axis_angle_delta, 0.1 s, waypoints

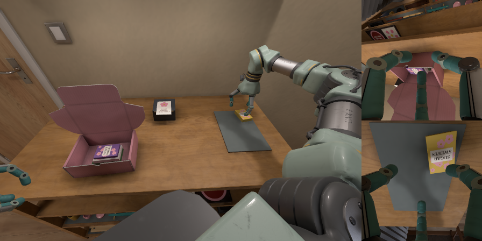R 408 -622 101, 0 1 -100, -86 -51 -1, 87, tips 0 -51 147, 45 26 146, -45 25 146. L 442 227 151, 3 -42 -91, 28 87 -40, 38, tips 0 27 147, 23 -13 146, -23 -14 147. Base. Head -33 42. Camera 95 -47 530, 62 -41 -67, -55 -84 0

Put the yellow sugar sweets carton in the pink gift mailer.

right position: -0.2 -5.0 -0.2; rotation: -0.07 -0.01 1.00 9.0; gripper: 8.7; thumb: 0.0 0.0 0.0; index: 0.0 0.0 0.0; middle: 0.0 0.0 0.0
left position: 0.0 0.0 0.0; rotation: 0.43 -0.81 -0.41 0.2; gripper: 3.8; thumb: 0.0 0.0 0.0; index: 0.1 0.0 0.0; middle: 0.0 0.0 0.0
base: 0.0 -0.1 0.0
head: 1.0 0.0
